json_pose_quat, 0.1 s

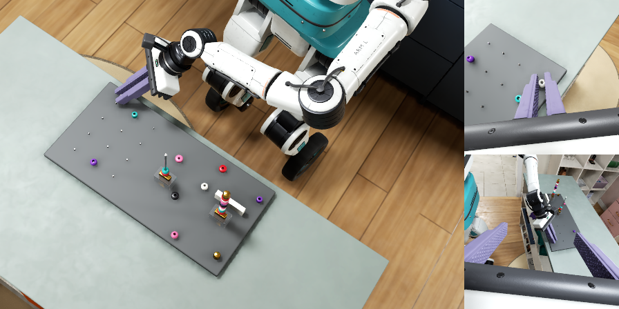R 366 -299 387, 21 80 -57, 98 -18 10, 128. L 534 -113 36, 53 -39 -75, -59 -80 0, 12. Camera 961 460 1344, -35 -20 -91, -69 72 11
{"right": {"position": [0.366, -0.299, 0.387], "rotation": [0.261, -0.666, -0.584, -0.383], "gripper": 0.128}, "left": {"position": [0.534, -0.113, 0.036], "rotation": [0.110, 0.889, -0.292, 0.334], "gripper": 0.012}}

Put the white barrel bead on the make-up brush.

{"right": {"position": [0.365, -0.299, 0.387]}, "left": {"position": [0.535, -0.104, 0.063], "rotation": [0.109, 0.891, -0.288, 0.334], "gripper": 0.000}}
